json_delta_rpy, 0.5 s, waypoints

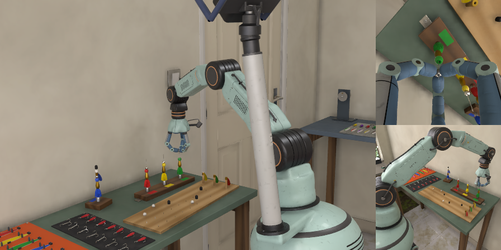R 580 -202 136, -1 1 -100, -36 93 1, 7, tips 0 -12 132, 10 5 132, -10 6 132. Base. Camera -676 1250 679, 62 -75 -22, -77 -63 -2

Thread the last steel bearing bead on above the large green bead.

{"arm": {"position": {"x": -0.1, "y": 0.3, "z": -24.5}, "grip": 0.04, "index": {"index_x": 0.0, "index_y": 0.5, "index_z": 0.0}, "middle": {"middle_x": 0.0, "middle_y": 0.1, "middle_z": 0.1}}}
